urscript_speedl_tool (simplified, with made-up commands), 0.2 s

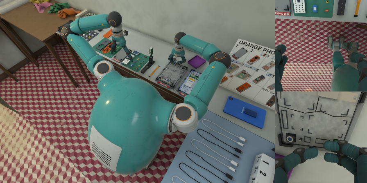R 239 801 800, 6 99 12, -91 1 41, 9, tips 0 -14 130, 12 12 131, -12 12 130. L -140 628 713, 0 100 0, 80 0 -59, 126, tips 0 75 145, 12 -74 147, -12 -74 147. Base. Camera 827, -5 82 57, 100 6 0

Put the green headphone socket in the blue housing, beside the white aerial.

right: speedl(in_tool([-0.016, 0.094, 0.022, 0.04, -0.02, 0.61]), a=5)
right: rq_move(238)
right: set_thumb([0.000, 0.000, 0.000])
right: set_index([0.000, 0.000, 0.000])
right: set_middle([0.000, 0.000, 0.000])
left: speedl(in_tool([0.000, 0.000, 0.000, 0.00, 0.00, 0.00]), a=5)
left: rq_move(0)
left: set_thumb([0.000, 0.000, 0.000])
left: set_index([0.000, 0.000, 0.000])
left: set_middle([0.000, 0.000, 0.000])
set_base([0.000, 0.000, 0.00])
